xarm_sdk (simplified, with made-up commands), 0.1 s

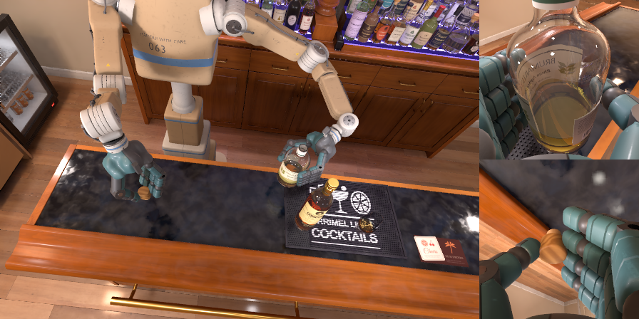R 672 45 195, 17 24 -96, -78 63 2, 25, tips 0 -36 179, 43 15 183, 14 15 183, -14 15 184, -43 15 183. L 495 531 145, 64 -71 -29, -74 -67 2, 80, tips 0 56 180, 43 -50 184, 14 -50 184, -14 -50 184, -43 -50 184. Camera 1051 314 972, -56 2 -83, -9 99 8
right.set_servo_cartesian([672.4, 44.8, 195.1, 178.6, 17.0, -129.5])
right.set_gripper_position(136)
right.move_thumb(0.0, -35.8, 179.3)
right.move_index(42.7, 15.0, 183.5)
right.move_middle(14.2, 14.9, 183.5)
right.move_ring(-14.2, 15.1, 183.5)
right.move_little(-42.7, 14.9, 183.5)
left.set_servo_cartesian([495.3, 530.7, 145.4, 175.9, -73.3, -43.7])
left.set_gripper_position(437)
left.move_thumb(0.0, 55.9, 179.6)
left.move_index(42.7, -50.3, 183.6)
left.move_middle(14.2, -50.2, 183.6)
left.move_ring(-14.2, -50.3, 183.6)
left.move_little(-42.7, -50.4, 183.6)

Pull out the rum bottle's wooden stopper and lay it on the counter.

right.set_servo_cartesian([662.8, 28.3, 156.5, 179.3, 15.5, -127.8])
right.set_gripper_position(56)
right.move_thumb(0.0, 1.4, 163.8)
right.move_index(42.7, -2.7, 175.7)
right.move_middle(14.2, -2.7, 175.7)
right.move_ring(-14.2, -2.6, 175.8)
right.move_little(-42.7, -2.7, 175.7)
left.set_servo_cartesian([486.4, 584.2, 145.3, 176.5, -72.2, -37.8])
left.set_gripper_position(356)
left.move_thumb(0.0, 14.8, 170.9)
left.move_index(42.7, -29.6, 180.6)
left.move_middle(14.2, -29.5, 180.6)
left.move_ring(-14.2, -28.6, 180.6)
left.move_little(-42.7, -28.7, 180.6)
